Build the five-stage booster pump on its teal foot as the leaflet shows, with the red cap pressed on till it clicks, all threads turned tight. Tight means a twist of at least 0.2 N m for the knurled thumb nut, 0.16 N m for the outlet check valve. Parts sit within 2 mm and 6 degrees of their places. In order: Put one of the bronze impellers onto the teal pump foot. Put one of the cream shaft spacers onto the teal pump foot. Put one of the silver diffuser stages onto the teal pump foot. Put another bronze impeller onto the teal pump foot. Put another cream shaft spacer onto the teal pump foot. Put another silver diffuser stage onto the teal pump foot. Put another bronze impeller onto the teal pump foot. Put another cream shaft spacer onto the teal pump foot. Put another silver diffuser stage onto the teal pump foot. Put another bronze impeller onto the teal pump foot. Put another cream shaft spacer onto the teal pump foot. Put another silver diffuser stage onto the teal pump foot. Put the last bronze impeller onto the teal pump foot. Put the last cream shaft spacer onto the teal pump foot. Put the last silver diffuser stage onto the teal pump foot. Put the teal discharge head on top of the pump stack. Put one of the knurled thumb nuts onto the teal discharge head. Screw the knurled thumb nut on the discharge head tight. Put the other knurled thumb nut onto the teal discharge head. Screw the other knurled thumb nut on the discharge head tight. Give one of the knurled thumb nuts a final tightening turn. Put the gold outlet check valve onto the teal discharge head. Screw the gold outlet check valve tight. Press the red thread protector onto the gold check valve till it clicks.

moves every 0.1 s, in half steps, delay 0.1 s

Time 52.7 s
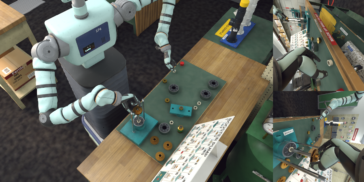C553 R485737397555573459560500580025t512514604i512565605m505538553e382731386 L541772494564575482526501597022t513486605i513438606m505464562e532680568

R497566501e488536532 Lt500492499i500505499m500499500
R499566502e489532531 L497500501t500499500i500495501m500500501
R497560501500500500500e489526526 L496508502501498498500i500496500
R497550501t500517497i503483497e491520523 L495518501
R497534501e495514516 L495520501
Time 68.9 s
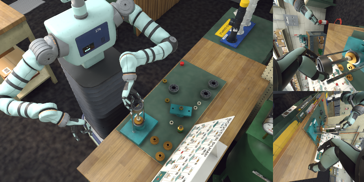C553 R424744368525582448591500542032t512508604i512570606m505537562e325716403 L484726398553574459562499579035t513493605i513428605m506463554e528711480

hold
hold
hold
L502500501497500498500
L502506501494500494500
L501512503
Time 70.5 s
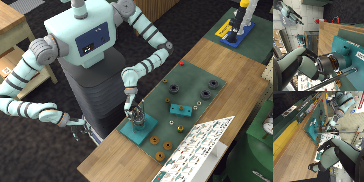C553 R424744368525582448591500542032t512508604i512570606m505537562e325716403 L484753397555572457562500579035t513493605i513428605m506463554e524725488

L501518503
Lt499475496i502526496m500499499
hold
L501498503
hold
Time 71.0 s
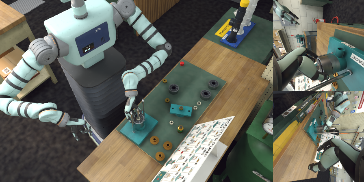C553 R424744368525582448591500542032t512508604i512570606m505537562e325716403 L484757397555572457562500579035t512493605i514428605m506462553e523728489

hold
Lt501487499i501513499
Lt501500500i500501500
Lt500501500i500499500
Lt500501500i500499500
Lt499501500i500498500
Lt499503500i500497500
hold
Lt499504500i500496500
L496494507
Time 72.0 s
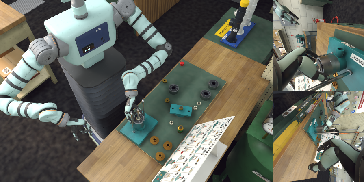C553 R424744368525582448591500542032t512508604i512570606m505537562e325716403 L484757397555572457562500579038t513495605i514426606m506462553e523728489

L487490513i500495500
L480480525t498504499
L473468542500502500500t500502500i500500499m500501502
L493462559500504500500t501500500i500502500m500501505
L535466570500504500500t501499500i499502500m500502506
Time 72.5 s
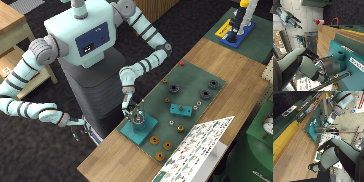C553 R424744368525582448591500542032t512508604i512570606m505537562e325716403 L481755401555572457562500579044t511499605i514422606m506462553e523729490

L565472574502506501500m500501506
L580476569502508501500m500500505e568446589
L589486546502508501500e559438581
L593502511502508501500e543440561
L590516477502508501500
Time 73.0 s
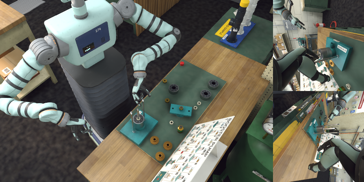C553 R424744368525582448591500542032t512508604i512570606m505537562e325717403 L496747419551572454567500574041t512498605i513424605m506464562e537719511

L581526450499508502500
L562536432499508502500
L543542421500508500500
L520544416500508500500
L492544416499508502500
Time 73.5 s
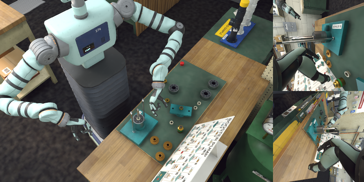C553 R424744368524582448591500542032t512508604i512570606m505537562e325717403 L515756404547573451573500569042t512498604i513424605m506463562e540711507

L470544417499508502500
L456544422500508500500
L454538433500506500500
L461528449500504500500
L474516470
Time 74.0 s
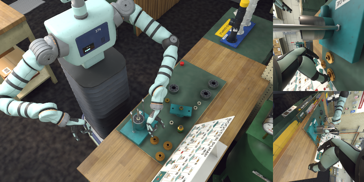C553 R424744368524582448591500542032t512508604i512570606m505537562e325716403 L509769382542574448577500563042t512498604i513424605m506463562e530715486

L487506490500502500500
hold
hold
hold
hold
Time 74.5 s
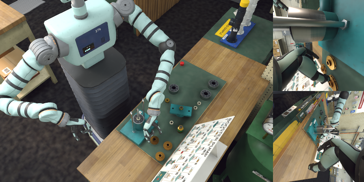C553 R424744368525582448591500542032t512508604i512570606m505537562e325716403 L505771378542574447578500562042t512498604i513424605m506463562e526716481

L498510503t500496500i500504500
L497524505
L497526505t500499500i500501500
L500522504t500493500i500507500m500500499
L501518503t500499500i500501500m499500500
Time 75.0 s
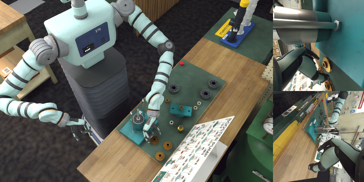C553 R424744368525582448591500542032t512508604i512570606m505537562e325717403 L505776378542574447578500562037t512495604i513427605m506463562e524718481

L499516502t501494500i501507500
Lt500501500i500497500m500500501
L500500504
hold
Lt501502500i500497500
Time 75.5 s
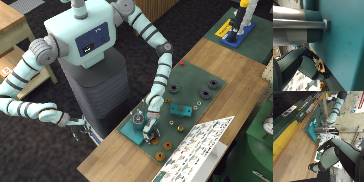C553 R424744368525582448591500542032t512508604i512570606m505537562e325716403 L505779378542574447578500562033t512492605i513429606m505463562e523720480

Lt501502500
hold
Lt501498500i500501500
Lt501496500i500503500
hold
Lt501495500i500504500
Li500504500
Lt501496500i500504500
Lt500496500i500505500
Lt501496500
Lt501496500i501500500
Li501504500
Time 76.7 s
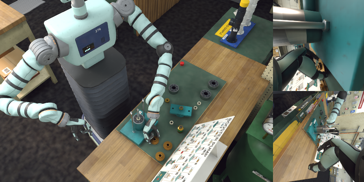C553 R424744368525582448591500542032t512508604i512570606m505537562e325717403 L505779378542574447578500562027t512488605i512433606m505463562e523720481

Lt501490499i501511499m500500498
Lt502485498i502517497m500500497
Lt502484497i502517496
Lt501487498i501513498m500500497
L501494503t501485498i501514498m500500497
L501480503t502490499i501508499
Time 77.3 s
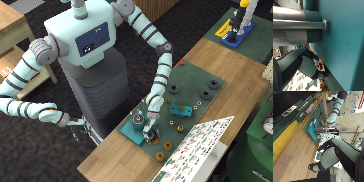C553 R424744368525582448591500542032t512508604i512570606m505537562e325717403 L505779378542574447578500562025t512487605i513436605m505463559e523720481

L502460504t501491499i501508499m500500497
L507434516500498500500
L516414528m500500498
L525408540500496500500t501489498i501511498m500500498
L531408546t501487498i501513498
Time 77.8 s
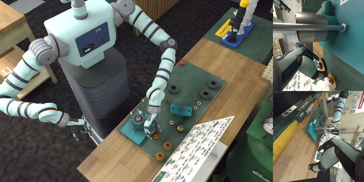C553 R424744368525582448591500542032t512508604i512570606m505537562e325716403 L507767381542574448578500563025t513487605i513435605m505463555e529714485

L530410548500496500500t500485497i501514497m500499498
L530408548500494500500t501483497i502515497
L530408548t501482497i502517497
L525408548502496501500
L507408544502494501500
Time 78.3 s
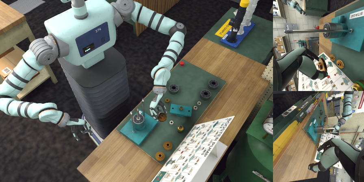C553 R424744368525582448591500542032t512508604i512570606m505537562e325717403 L514745392545574450575500566025t513487604i513436605m505462553e541700497

L482410538500494500500
L447426527500494500500
L418444512500494500500
L404458501500494500500
L400470496500494500500
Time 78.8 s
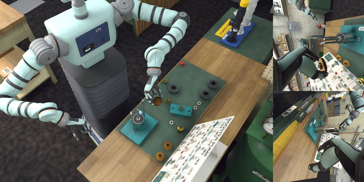C553 R424744368525582448591500542032t512508604i512570606m505537562e325717403 L506722401547574452571500570025t513487605i513435606m505462553e543689498

L398482495500496500500
L404494497500496500500
L441526497500496500500
L481554496499496502500
L510548492
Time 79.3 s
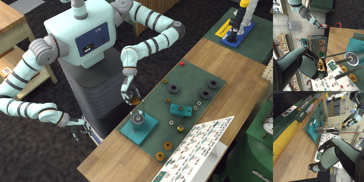C553 R423744367525582448591500542032t512508604i512570606m505537562e325716403 L482721400550574455568500574025t513487605i513435606m505462553e535690481

L523528488
L517510491
L505502499
hold
hold
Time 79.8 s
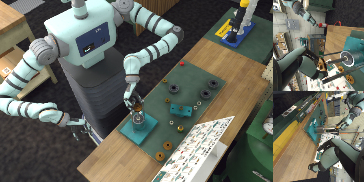C553 R424744368525582448591500542032t512508604i512570606m505537562e325716403 L485729397549574455567501574025t513487605i513435606m505462553e534696482

hold
hold
hold
L501502503501496498500
L499508502499492497500
L499514502
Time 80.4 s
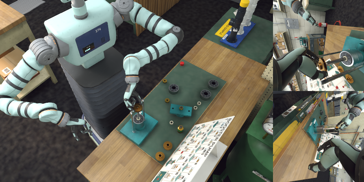C553 R424744368525582448591500542032t512508604i512570606m505537562e325717403 L485730397550574456566500575025t513487605i513435606m505462553e534696482

L498518503500498500500
L501526503
L501536503
L500550504
L500562504
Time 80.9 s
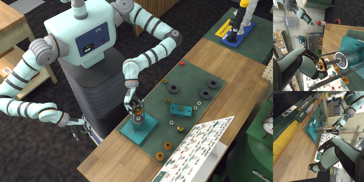C553 R424744368525582448591500542032t512508604i512570606m505537562e325717403 L485738397552574457564500577025t513486605i513435606m505462553e533702482

L501560503
L501550503
L501534503
L501518503
L500506504t501488498i501512498
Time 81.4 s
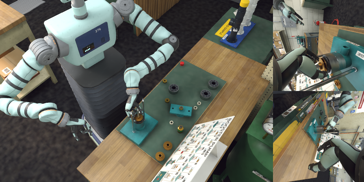C553 R424744368525582448591500542032t512508604i512570606m505537562e325716403 L485752397552574457564500577025t513486605i513435606m505462553e530712484

L500500504t501489498i501511498
Lt501488498i501512498
Lt501486497i501514497
Lt501484497i501516497
Lt501482497i501517497
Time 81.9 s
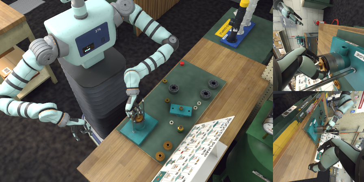C553 R424744368525582448591500542032t512508604i512570606m505537562e325717403 L485753397552574457564500577025t513487604i513435605m505462553e530713484

hold
hold
Lt500491499i501509499
L498496503t500501500i500501500
L492492509t500501500i500499500
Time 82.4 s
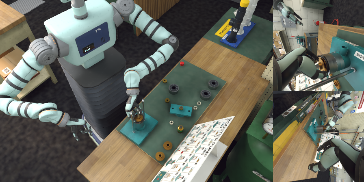C553 R424744368525582448591500542032t512508604i512570606m505537562e325717403 L485753397552574457564500577025t513487605i512435606m505462553e530713484

L484488516t500502500i500499500
L475478530t500502500i500498500e501496498
L475468546500498500500t500504500i500497500m500500501
L505470561500494500500i500497500m500501504
L543478572500492500500m500500505
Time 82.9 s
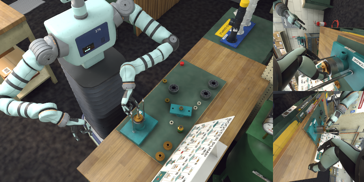C553 R424744368525582448591500542032t512508604i512570606m505537562e325717403 L480748404552574457563500577031t512490605i512431606m505462553e530712485

L565484574500490500500m500500505
L574494567500488500500m500500505
L580508545500486500500m500501504e531478572
L585524521501486498500m500501503e522482557
L580540492503488499500
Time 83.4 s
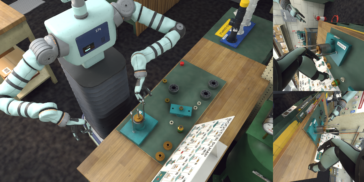C553 R424744368525582448591500542032t512508604i512570606m505537562e325717403 L500748420556574463555500584032t512492605i512430606m505463561e540709504

L572550469502488501500m500500501
L568554457500490500500
L564556455498490499500
L562556455498490499500
L556552457500492500500
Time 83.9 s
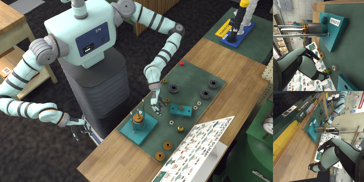C553 R424744368525582448591500542032t512508604i512570606m505537562e325717403 L517761411559574469547499588032t512492605i512430606m505464562e540711507

L547542465500494500500
L533528476498494499500
L516512489
hold
hold
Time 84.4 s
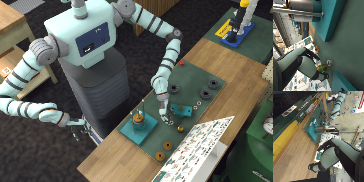C553 R424744368525582448591500542032t512508604i512570606m505537562e325717403 L529772403561574473541499591032t512492605i512430606m505464562e537716501

hold
hold
L500510500t500495500i500504500
L501522498501502503500e495504492
L503524499i500505500e495506492
L502520501t500496500i500505500e493510496
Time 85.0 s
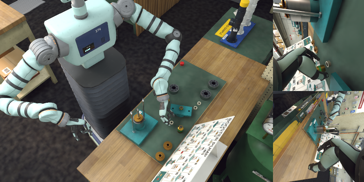C553 R424744368525582448591500542032t512508604i512570606m505537562e325717403 L528773403561574472542500591029t513490605i512432606m505464562e536716501

L501518503t500496500i500505500e492512498
L499514502t500496500e492510498
Lt500496499i501506499e497506498
Lt500499500i500501500
L501498503t500499500i500499500
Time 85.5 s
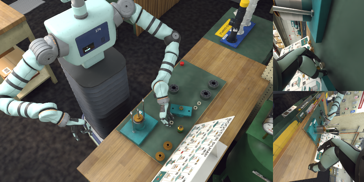C553 R424744368525582448591500542032t512508604i512570606m505537562e325716403 L529779402560575472542500591019t513483604i513440605m505464562e535719500

hold
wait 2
Lt500495500i500505500
hold
Lt500495500i500506500
Lt500496500i500506500
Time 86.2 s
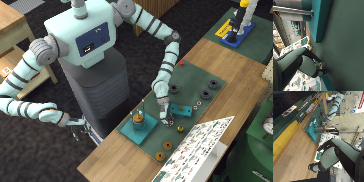C553 R424744368525582448591500542032t512508604i512570606m505537562e325717403 L529779402560575472542500591013t513479605i513443606m505464562e535719500

Lt500496500
Lt500496500
Lt501496499i501506499
Lt501491497i502511496m500500498
Lt501488496i502513495m500500497
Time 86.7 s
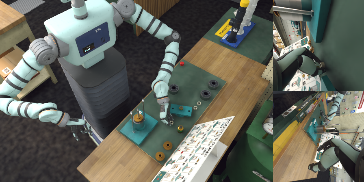C553 R424744368525582448591500542032t512508604i512570606m505537562e325717403 L529779402560575472542500591007t513475605i513448606m505464562e535719500

Lt501489497i502511496
Lt501487496i502511496m500500497
Lt501486496i502512496
L499488502t502485495i502513495m500500497
L499472502
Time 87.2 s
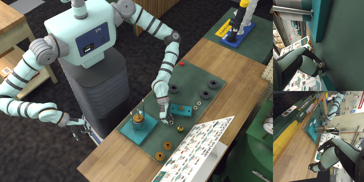C553 R424744368525582448591500542032t512508604i512570606m505537562e325717403 L529779402560575472542500591005t512475604i514450605m506463558e535719500

L494450499t502485495i502514495m500500497
L484428493500502500500
L471416485500504500500t502485495m500500498
L460414481500506500500m500499498e509452473
L453414477500508500500e506450466
